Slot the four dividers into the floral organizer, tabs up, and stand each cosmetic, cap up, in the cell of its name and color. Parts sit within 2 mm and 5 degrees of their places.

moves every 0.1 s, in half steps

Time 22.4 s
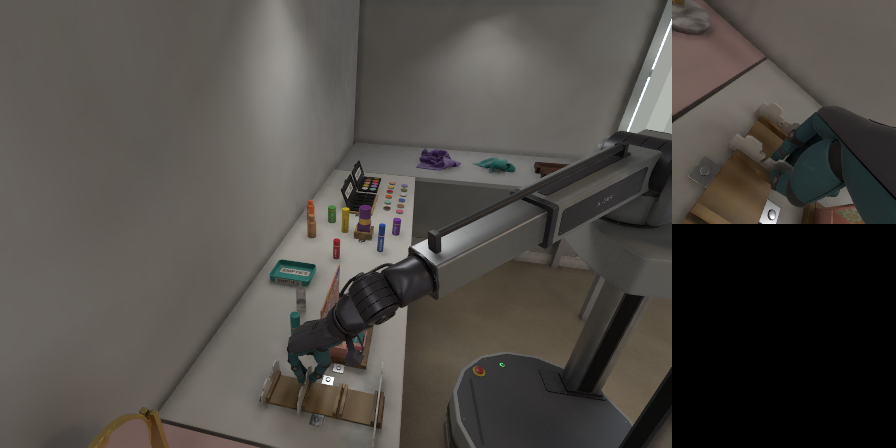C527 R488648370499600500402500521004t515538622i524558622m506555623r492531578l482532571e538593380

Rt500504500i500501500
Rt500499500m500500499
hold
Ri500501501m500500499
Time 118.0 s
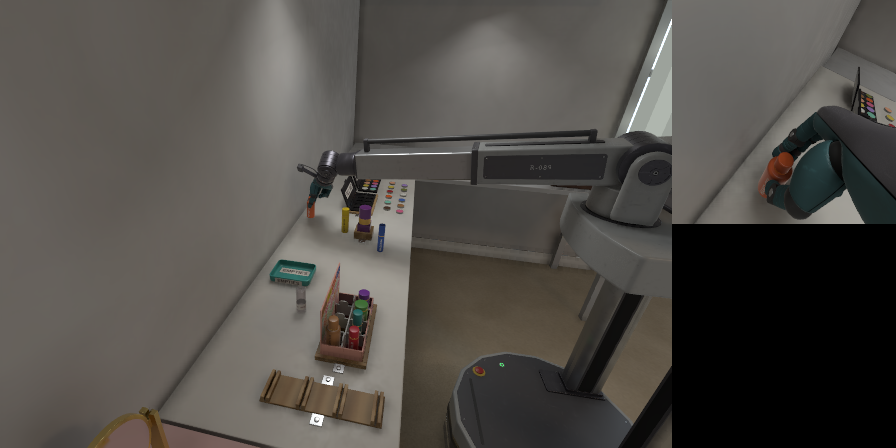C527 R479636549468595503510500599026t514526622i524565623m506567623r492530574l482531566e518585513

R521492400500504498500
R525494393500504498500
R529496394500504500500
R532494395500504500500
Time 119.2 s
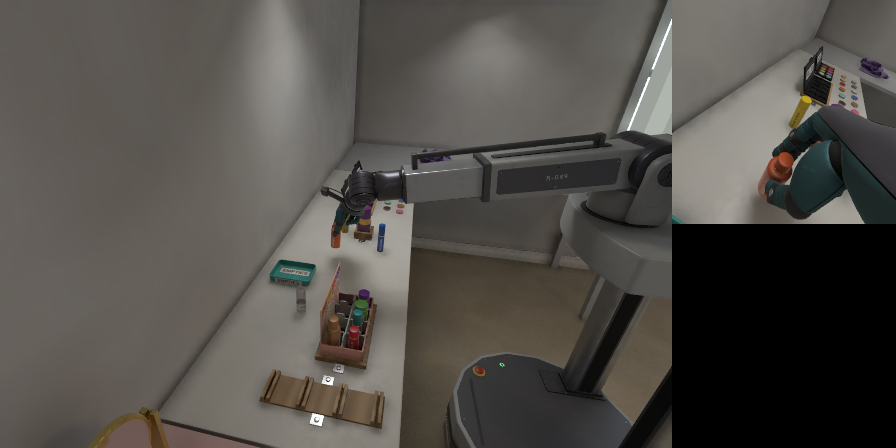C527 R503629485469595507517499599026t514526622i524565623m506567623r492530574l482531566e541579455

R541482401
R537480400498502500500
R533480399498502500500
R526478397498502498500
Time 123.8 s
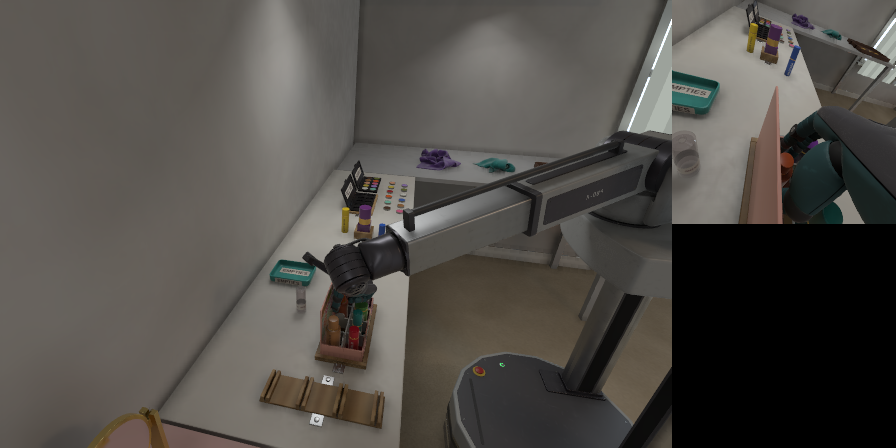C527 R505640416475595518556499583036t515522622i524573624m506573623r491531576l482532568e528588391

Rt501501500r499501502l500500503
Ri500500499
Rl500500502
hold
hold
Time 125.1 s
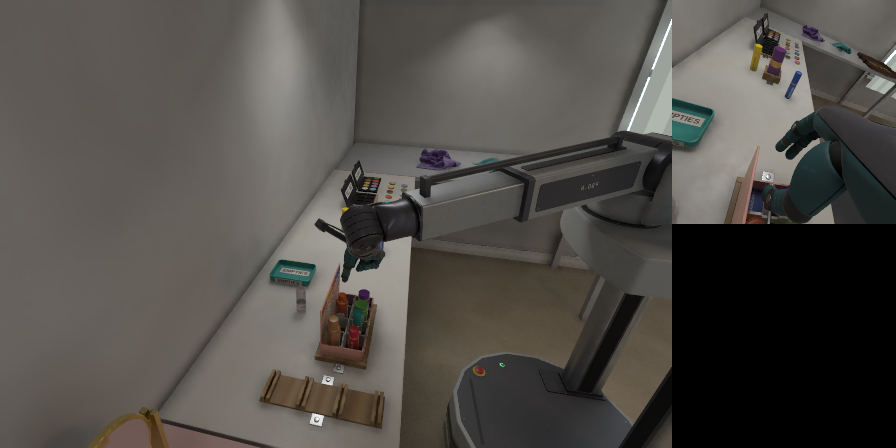C527 R512627431477596513547500588042t515519622i524576623m507576623r491532578l481532570e535576404

R531496614499482496500
R523498616499482496500
R516500619499482496500
R508500619499482496500
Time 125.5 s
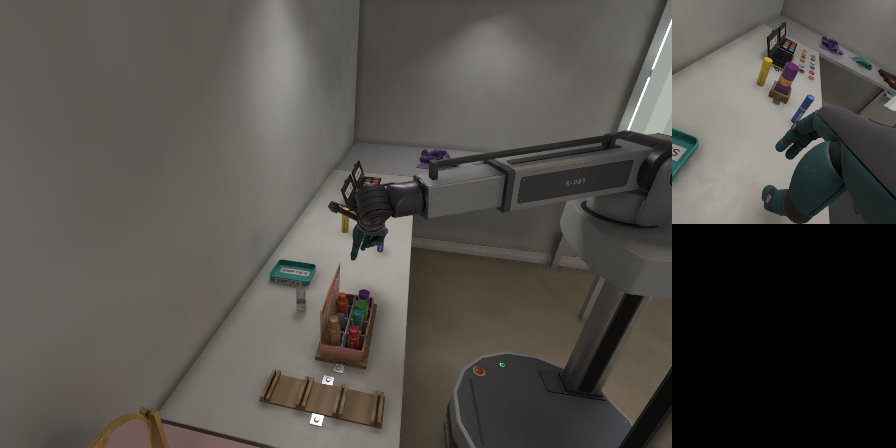C527 R516626455479597508535500594042t515519622i524576623m507576623r491532578l481532570e544575425

R497500618499482494500
R489500619499482494500
R483500617499482496500
R481500617499482496500
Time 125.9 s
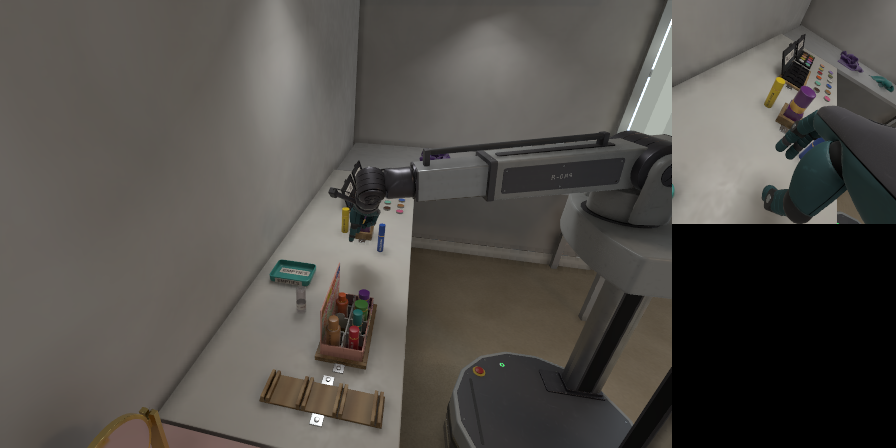C527 R514626479482598504522500598042t515519622i524576623m507576623r491532578l481532570e545574447

R479498616499482496500
R479498618501484496500
R481498619501484496500
R485498618501484496500
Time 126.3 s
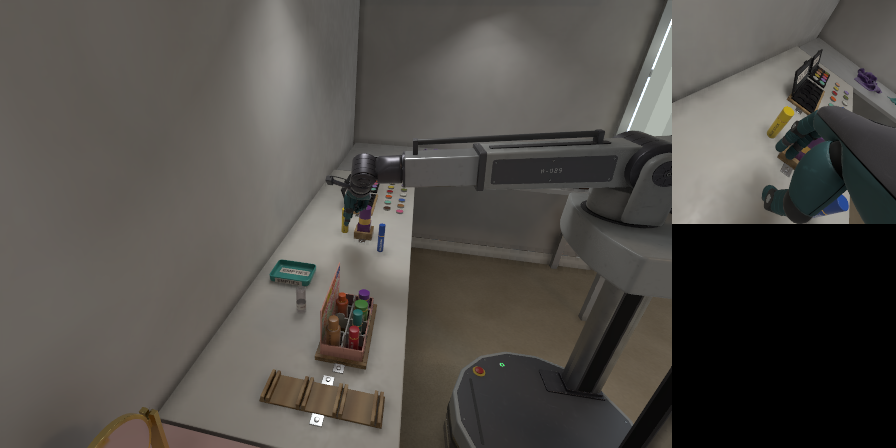C527 R510626503485599501510500600042t515519622i524576623m507576623r491532578l481532570e543574468

R489498619501486496500
R494498618501486496500
R496500614501486496500
R500504598501488496500
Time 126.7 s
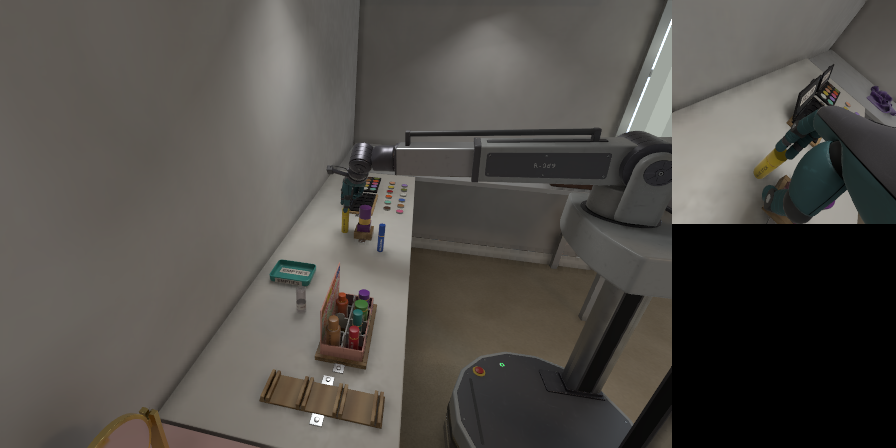C527 R509626527489599499500501600042t515519622i524576623m507576623r491532578l481532570e542573489

R502506579500490498500
R502504546502492498500
R500502516
R500500502500500500500
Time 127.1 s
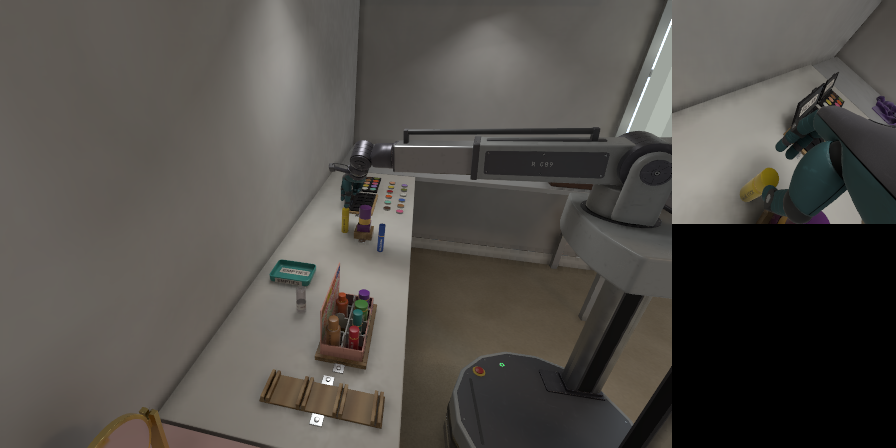C527 R510627535490599500495500600042t515519622i524576623m507576623r491532578l481532570e543574499

R498500500
hold
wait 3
R498502500
hold
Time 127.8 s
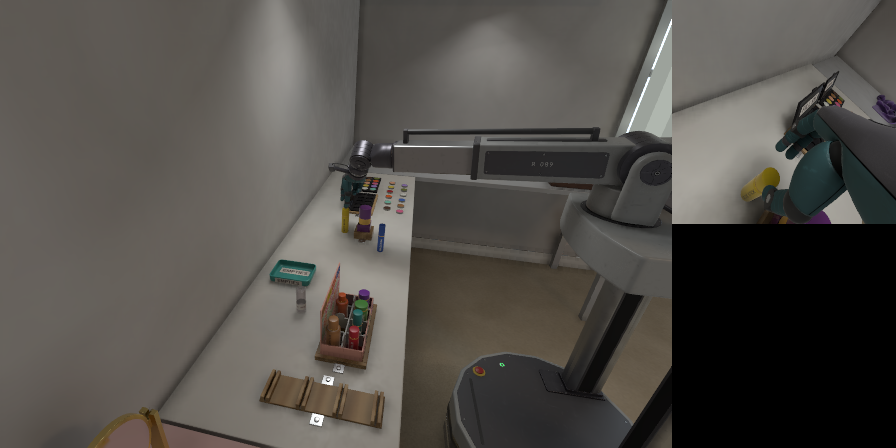C527 R509627535490599499495500600042t515519622i524576623m507576623r491532578l481532570e543574499

hold
hold
R502514498
R505530497502500500500
R505536497
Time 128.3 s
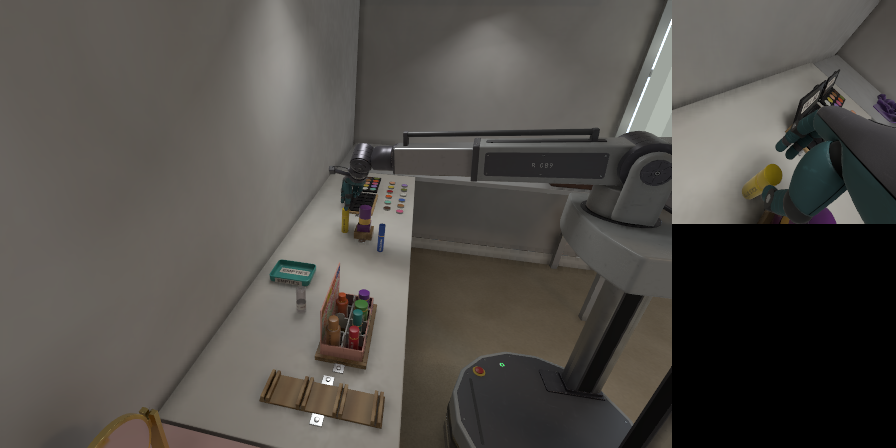C527 R510630534490599500495500600042t515519622i524576623m507576623r491532578l481532570e543577498

R502532498
R500520500
hold
hold
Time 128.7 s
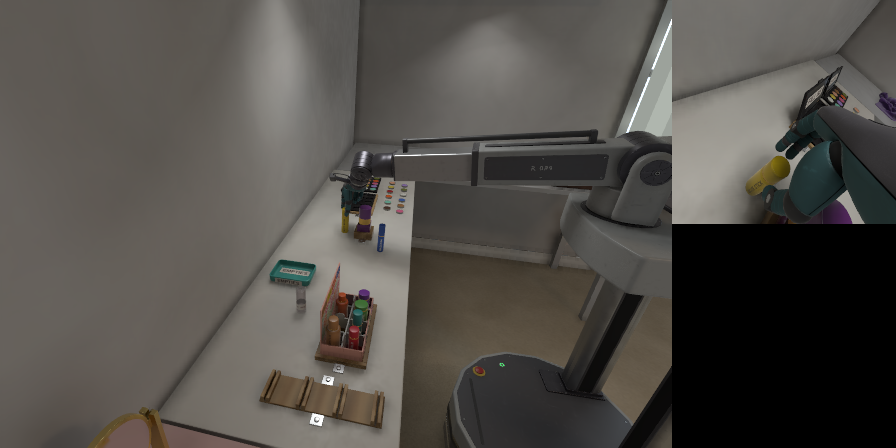C527 R510634534490599500495499600042t515519622i524576623m507576623r491532578l481532570e544581498

R500500502t500503500i500499500m500498500
Rt500506500i500496500m500495500
Rt500509500i500492500m500492500
Rt500505500i500490500m500495500
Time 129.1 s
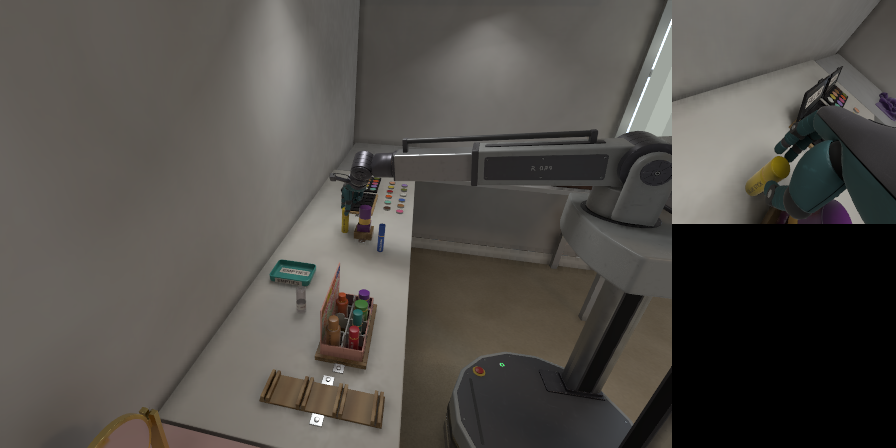C527 R510634534490599500495499600029t515526622i524570623m506570623r491532578l481532570e544581498

Rt500504500m500495500
Rt500503500i499498500m500495500
Rt500500499i499502500m500499500
Rt500503499i499500500m500499499r500499498l501500499
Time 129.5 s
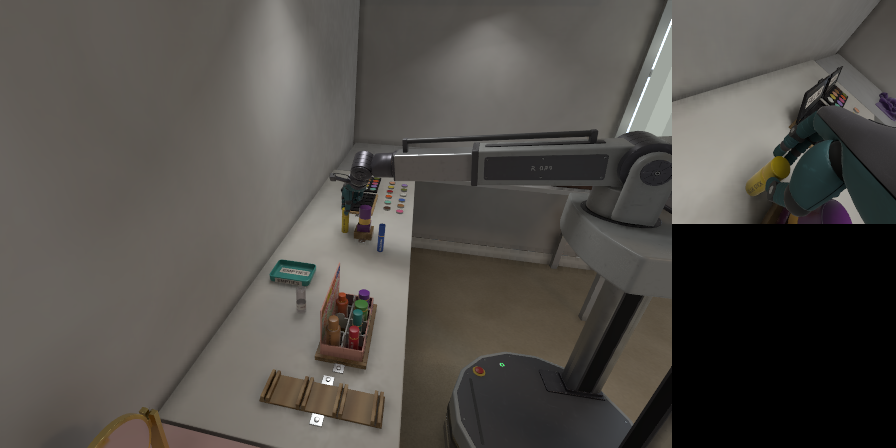C527 R510634534490599500495499600024t515528622i523567623m506566623r491532578l481532570e544581498

R500498500i500499500r501499496l501500498
R500490500
R500478500m500499500r500499496l501500498
R498474502
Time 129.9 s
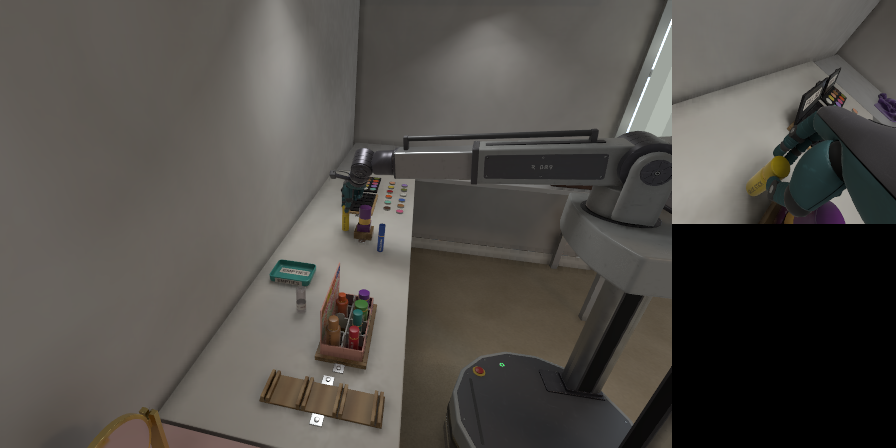C527 R510631534489599500495499600022t515529621i524566623m506566622r492531575l482532567e544579498

R498476502
R500486500
R500494500
Rl501500500
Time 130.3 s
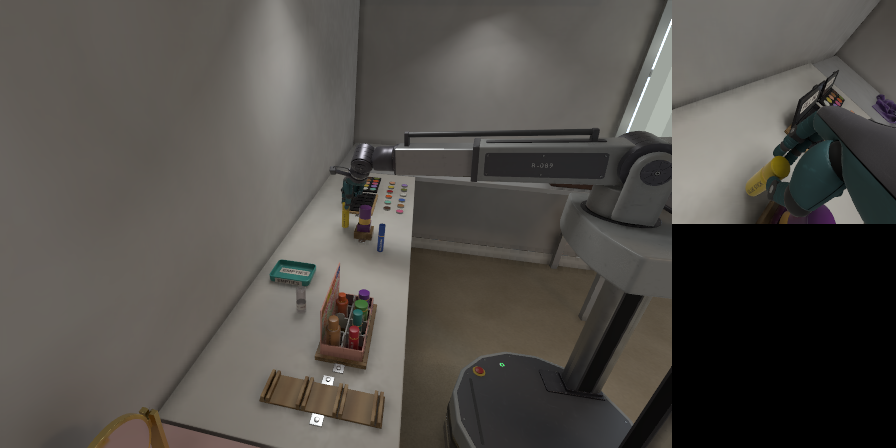C527 R510629534490599500495499600022t515529621i524566623m506566622r491530574l482532566e544576498

hold
R498498498
R495480478500504500500
R492464453500506500500
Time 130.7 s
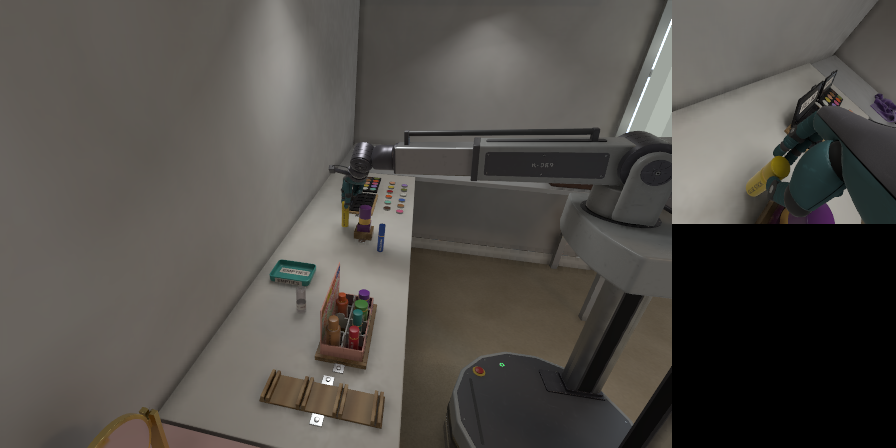C527 R510626531489599500497499600022t515529621i524566623m506566622r491530574l482531566e543575496

R489460424500506500500
R489468405500506500500
R490476393500508500500
R494480392498508500500
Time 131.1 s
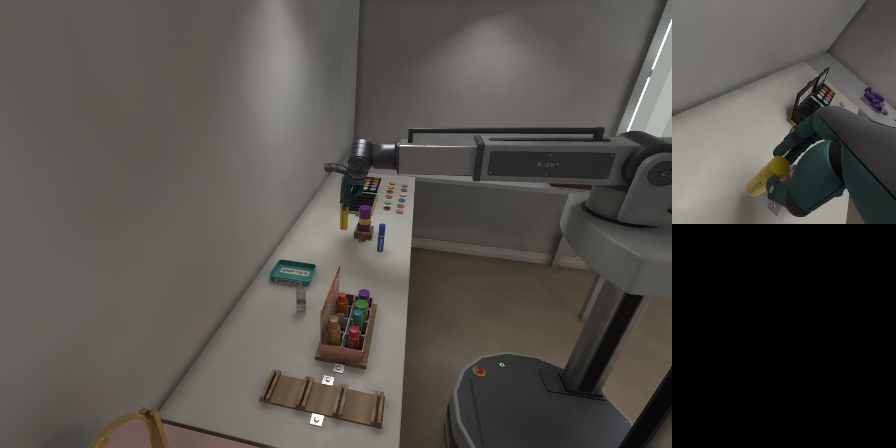C527 R508620511489599501502499600022t515529621i524566623m506566622r491530574l482531566e541569480

R498484391498506500500
R500488391498506500500t501502500
R505488390500506500500
R507488389498506500500
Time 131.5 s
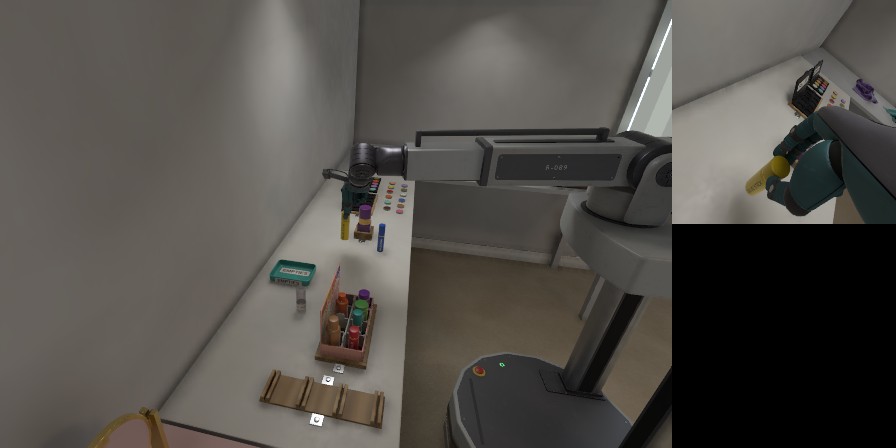C527 R509617488489599502507498600022t516529622i524566623m506566622r491530574l482531566e541566460

R509488389498506500500i500498500m500499500
R511486392498506498500
R511484392498506498500
R511484392498506500500m500498500
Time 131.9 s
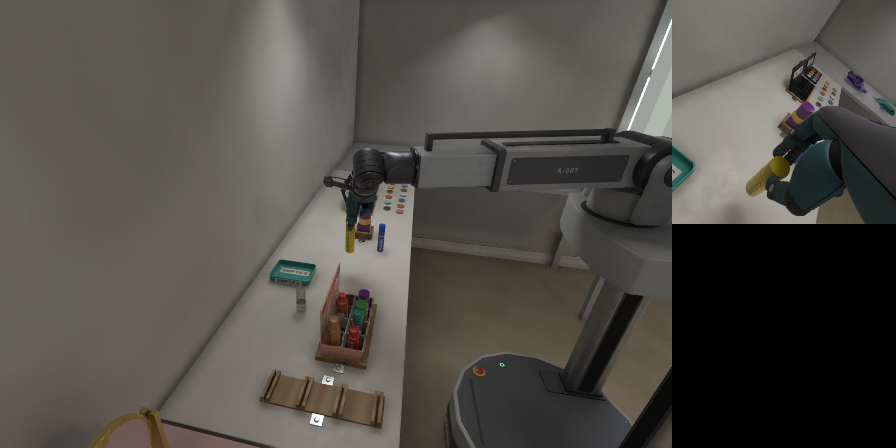C527 R512613465489599503511499599022t516529622i524566623m506566623r491530574l482531566e542564440

R508482393498506500500
R504480392498506500500
R500478391498506500500t500503499
R496478392498506500500
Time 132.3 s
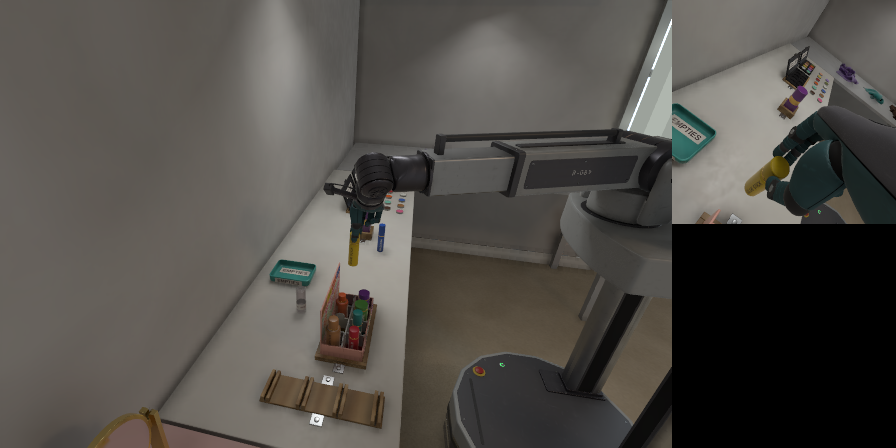C527 R513609442489599503516499599021t516529622i524566623m507565623r491530574l482531566e542560420

R487480394498506500500
R480482393
R473490393498504498500
R468500398498504500500
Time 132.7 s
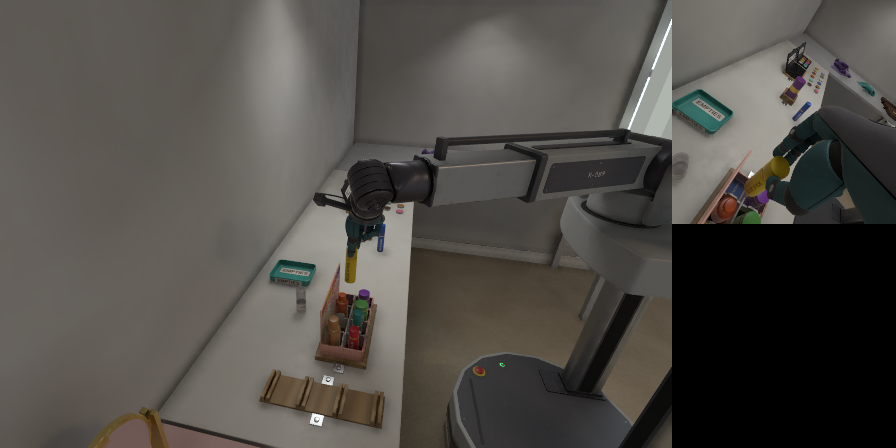C527 R509606419490599504519498598021t516529622i524566623m507565623r491530574l482531566e537557401

R464524408500504500500
R465548422500504500500
R473562449
R485562474
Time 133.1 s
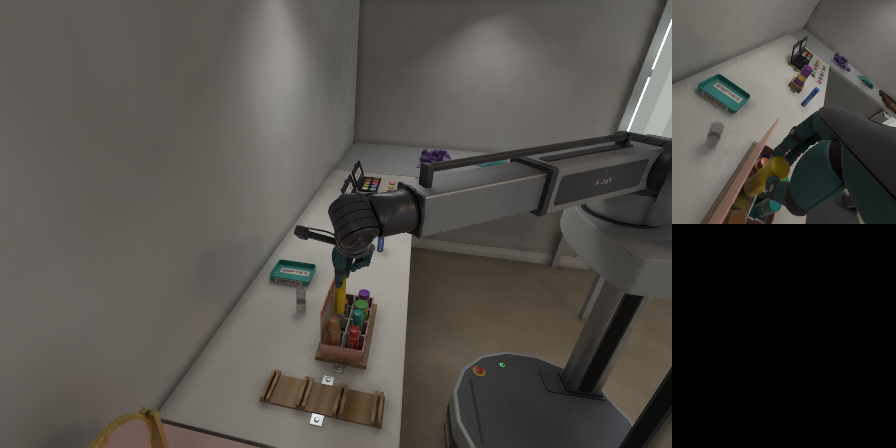C527 R503616404490599504521498598021t516529622i524566623m507565623r491530574l482531566e529564385

R495540495
hold
hold
R500498502498500500500
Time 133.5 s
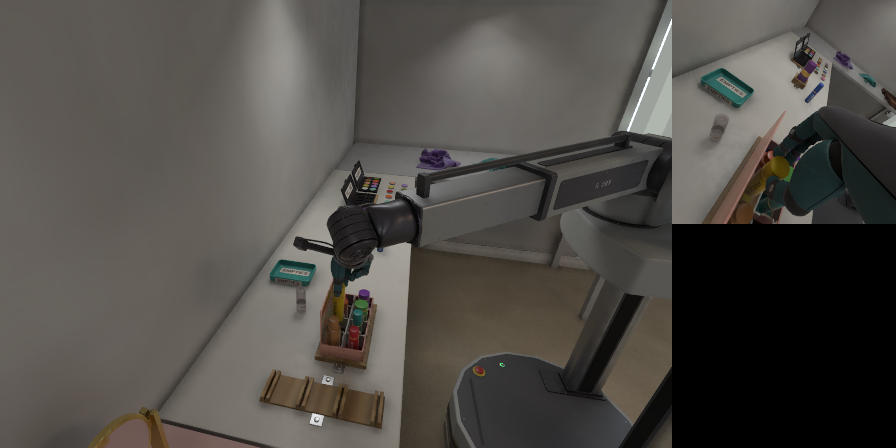C527 R503620404490599504521498598021t516529622i524566623m507565623r491530574l482531566e529569385

hold
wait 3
R499500504
hold
hold
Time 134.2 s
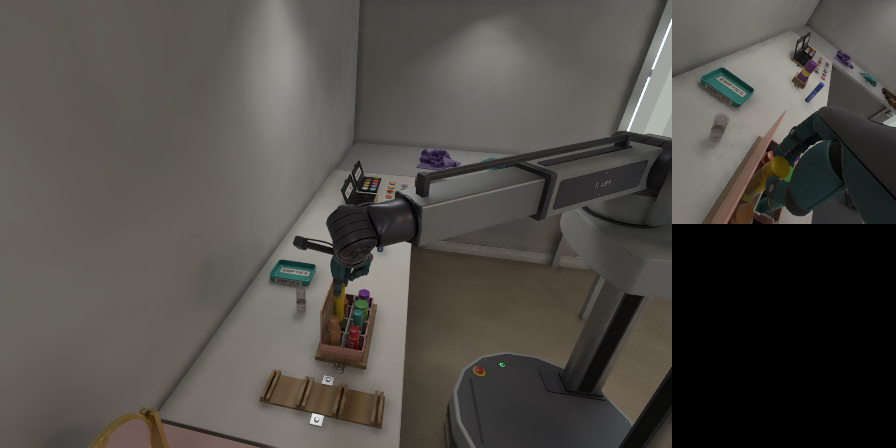C527 R503620404490599503521499598021t516529622i524566623m507565623r491530574l482531566e529568385

hold
R499514504
R499530504502500498500
R499542504
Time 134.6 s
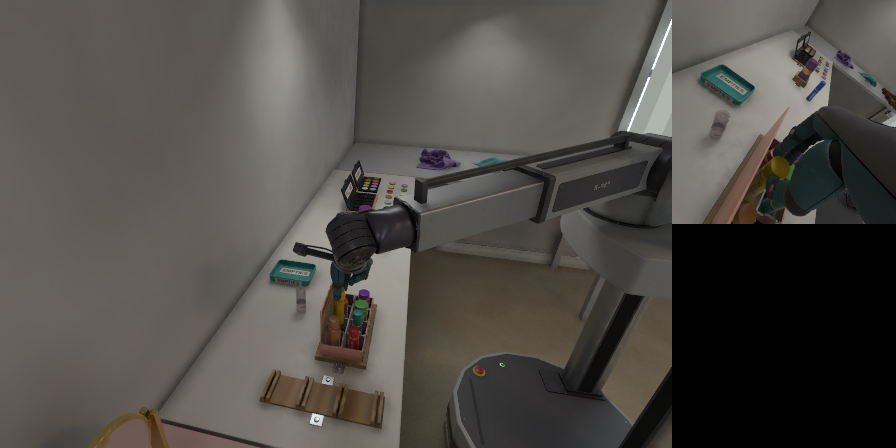C527 R503624404491599504521498598021t516529622i524566623m507565623r491530574l482531566e528571385

R500546502
R502540502
R500530502
R500514502
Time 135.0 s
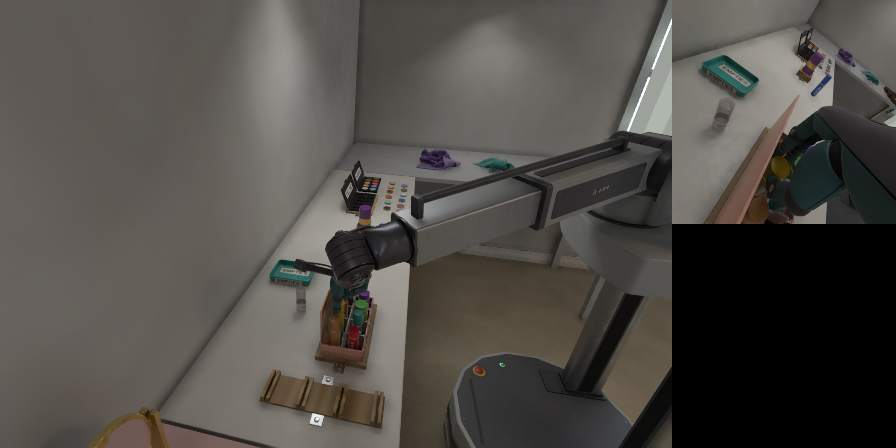C527 R503632404490599505521498598021t516529622i524566623m507565623r491530574l482531566e528579385

Rt499502500r500500499
R500500502t500501500i500499500m500499500
Rt500499500i500501500m500501500r499500500l499500500
Rr499500500l499500500
Rt500499500i500502500m500502500r500500501l501500500
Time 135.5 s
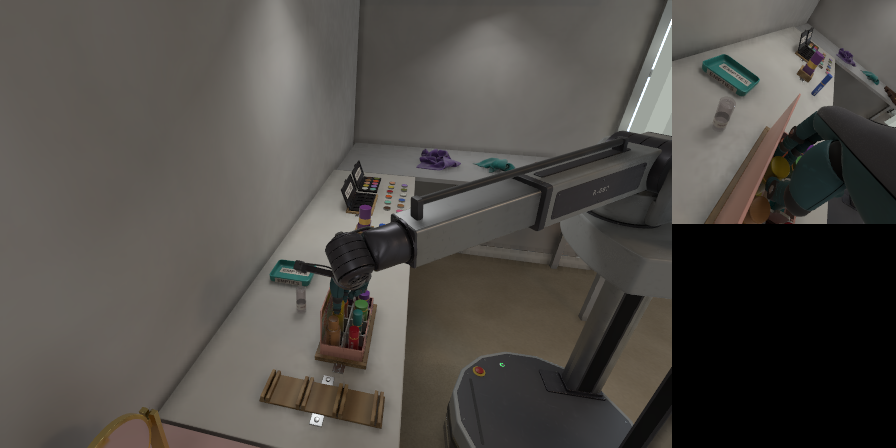C527 R503632404490599505521498598023t515528622i524567623m507566623r491530574l481531566e528579385

Rt500499500r501500500l501500500
Rt500498500i500502500m500502500
Rm500502500r500500501l500501502
Rr500501502
Rr500501503l500501502
Rl500501502
Rl500500503
hold
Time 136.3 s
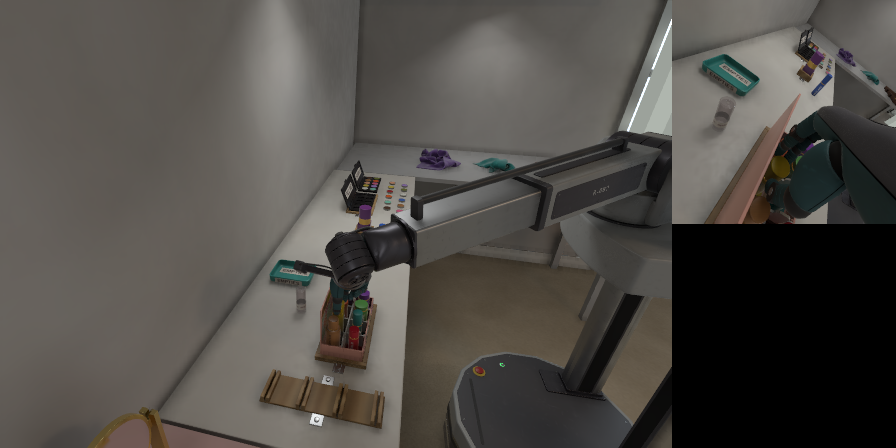C527 R503632404490599505521498598028t515527622i524569623m507569623r492531577l482532569e528579385

R500496502
R501478504
R505462513t500498500i500502500m500501500
R516466545t500495500i500505500m500504500
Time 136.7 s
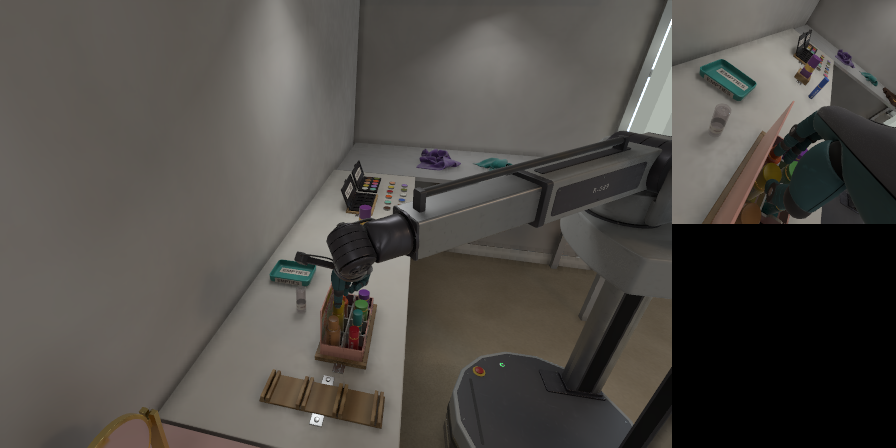C527 R504627406490599504521498598029t515526622i524570623m507570623r492531578l482532570e529576386

R530480577
R541492600
R543496606
R545500609500502500500
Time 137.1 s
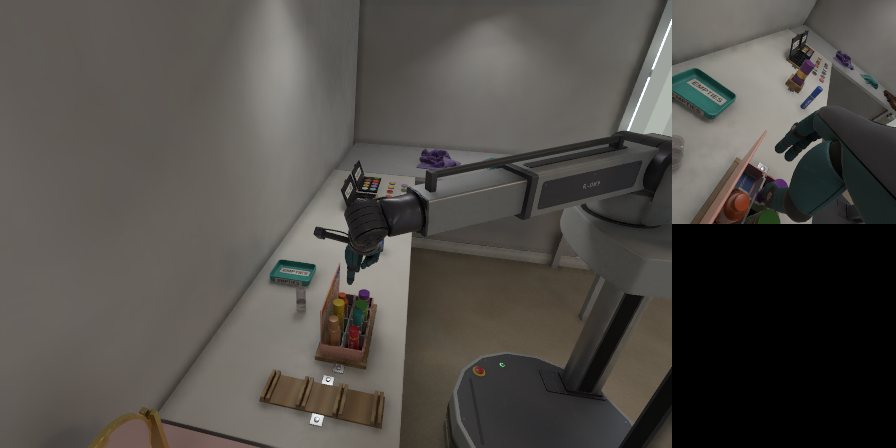C527 R512625427490599504521498598037t515522622i524574623m507573623r492531578l482532570e537573402

R543500608
R543500608500500500500
R543500608
R541500608500500500500
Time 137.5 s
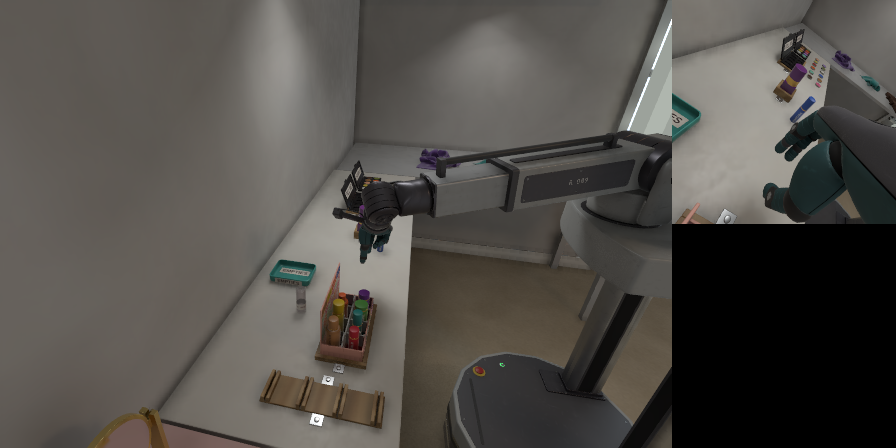C527 R521625449490599503521499598037t515522622i524574623m507573623r492531578l482532570e547573422

R538498609
R538498611500500500500
R538498611
R536498611
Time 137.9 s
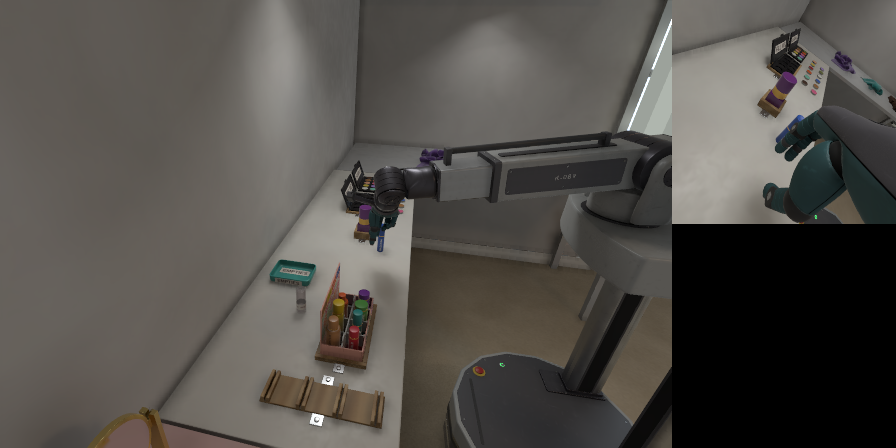C527 R529625472490599502521500598037t515522622i524574623m507573623r492531578l482532570e555572442

R536498611
R536498611
R535500607
R529504595
